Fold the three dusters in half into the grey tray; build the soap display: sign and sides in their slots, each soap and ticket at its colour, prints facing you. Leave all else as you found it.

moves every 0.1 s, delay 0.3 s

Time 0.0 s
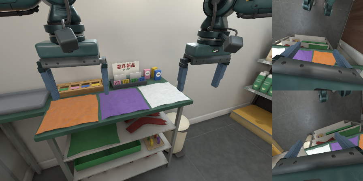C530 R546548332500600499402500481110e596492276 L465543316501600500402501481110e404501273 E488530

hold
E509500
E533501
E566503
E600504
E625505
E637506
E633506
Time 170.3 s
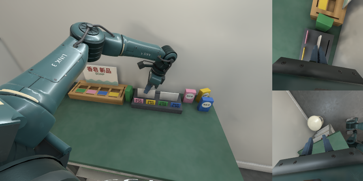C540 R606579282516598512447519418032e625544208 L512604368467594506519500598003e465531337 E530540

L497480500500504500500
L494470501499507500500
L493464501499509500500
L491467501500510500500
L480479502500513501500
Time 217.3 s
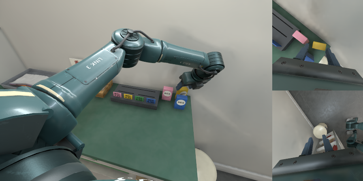C540 R612579270517598511438519424032e623544195 L560599369492588547599500517058e492534333 E536540

L502503503
L501504503
L500505503
L499505503
L499505503
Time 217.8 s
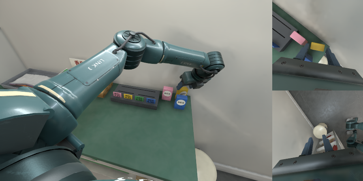C540 R612579270517598511438519424032e623544195 L561600370492589546599500516058e493535332 E536540

L499505503
L500505502
L500505502
L500505502
L499505502
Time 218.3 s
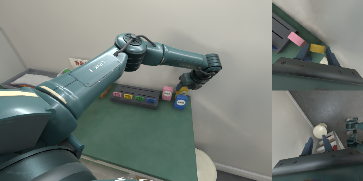C540 R612579270517598511438519424032e623544195 L561603372492589546599500516058e494537332 E536540

hold
L500501501
hold
L500500500
L500500500500500500496
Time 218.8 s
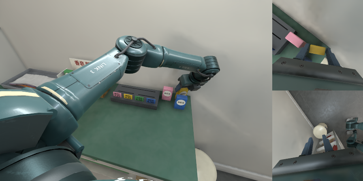C540 R612579270517598511438519424032e623544195 L561605373492589546599500516058e494538332 E536540

hold
L500500500500500500496
hold
L500500500500500500496
hold
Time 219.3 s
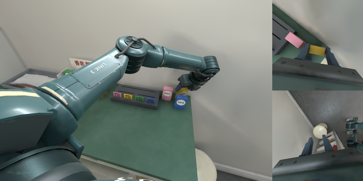C540 R612579270517598511438519424032e623544195 L561605373492589546599500516054e494538332 E536540

L500500500500500500496
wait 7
L500492500
L500485500
L500481500
L500482500
L500482500
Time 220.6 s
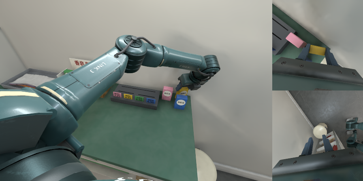C540 R612579270517598511438519424032e623544195 L561602373492589546599500516050e493536332 E536540

L500481499
L500478499
L498474498
L498473497
L496474497
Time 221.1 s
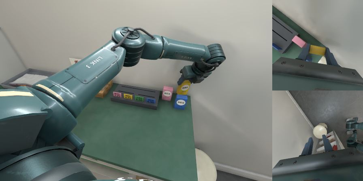C540 R612579270517598511438519424032e623544195 L561593372492589546599500516050e493533332 E536540

L484483498500502499500
L470492500501505499500
L463496501501506499500e456488514
L463497501500506500500e457488510
L464497500500506500500e458493508
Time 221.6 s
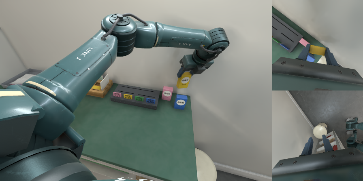C540 R612579270517598511438519424032e623544195 L556582372494588547599499514050e487526334 E536540

L463498501500506500500e457498507
L462498504500505500500e457498504
L462499508500505500500
L461501509500504500500
L461501510500504500500
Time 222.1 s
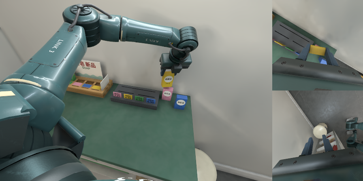C540 R612579270517598511438519424032e623544195 L536580373501588548600498502050e464522340 E536540

L460500510500504501500
L461500509499504501500
L461500509499504500500
L461500509500504500500
L461500510500504500500
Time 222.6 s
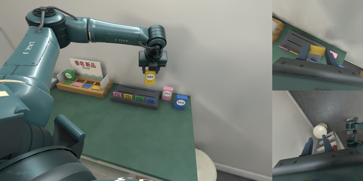C540 R612579270517598511438519424032e623544195 L515580378504588548600498494050e441523340 E536540

L461500510500504501500e465507486
L461500509500504500500e466507484
L461500509500504500500
L461500509500504500500
L461500509500504501500
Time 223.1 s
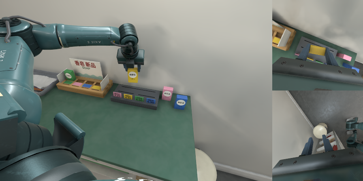C540 R612579270517598511438519424032e623544195 L495580384508588547599499486050e421528335 E536540

L461500509500504500500
L461500510500504500500
L461500510500504500500
L461500510500504500500
L461500509500504500500
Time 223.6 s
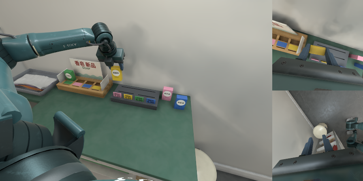C540 R612579270517598511438519424032e623544195 L472581390512588547598498478050e402536323 E536540

L462501509500504500500
L470503508
L478505507
L482507506500500501500
L483508506
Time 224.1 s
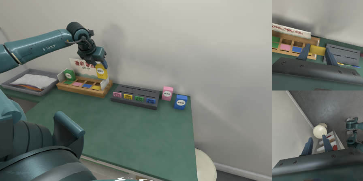C540 R612579270517598511438519424032e623544195 L453581395515588546596498472050e395541316 E536540

L489511504
L497514501
L501516500
L502516500
L501516500
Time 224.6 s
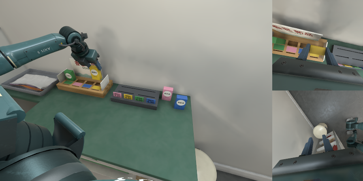C540 R612579270517598511438519424032e623544195 L446586398515588546596499471050e392543313 E536540

L501515500
L500509500
hold
hold
hold
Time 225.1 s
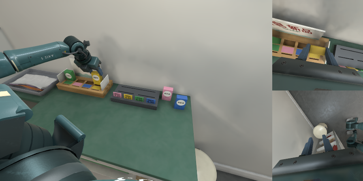C540 R612579270517598511438519424032e623544195 L446594398515588546596499472050e393543313 E536540

hold
L501500500
hold
L502500501
hold
L501500500
L501501500501500500500
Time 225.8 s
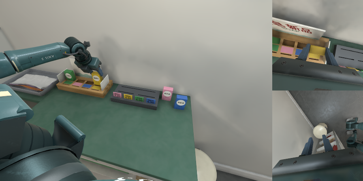C540 R612579270517598511438519424032e623544195 L446595398515588546596499472050e393543313 E536540

hold
L500502500
L500502500
L500502500
L500501500
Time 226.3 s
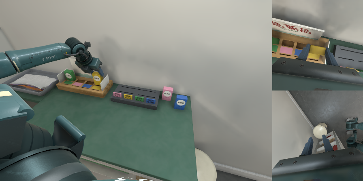C540 R612579270517598511438519424032e623544195 L447595398515587547596499472050e393543313 E536540

L500502500
L500503500
L500500500
hold
hold
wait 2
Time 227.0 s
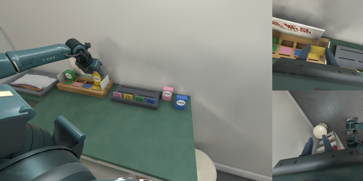C540 R612579270517598511438519424032e623544195 L447596398515587547596499472050e393543313 E536540

hold
hold
L499500500
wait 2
L499500499
hold
L499501500
L500502500
L500502500
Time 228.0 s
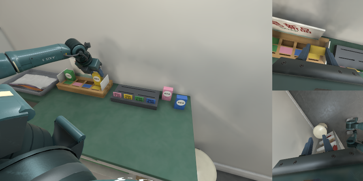C540 R612579270517598511438519424032e623544195 L447596398515587547596499472050e393543313 E536540

L500502500
L500502500
hold
L500501500
L500502500
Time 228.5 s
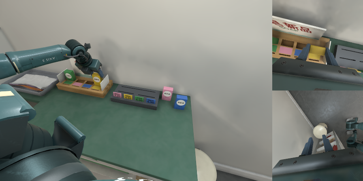C540 R612579270517598511438519424032e623544195 L447597398515587547596499472050e393543313 E536540

L500502500
L500502500
hold
L500501500
L500502500
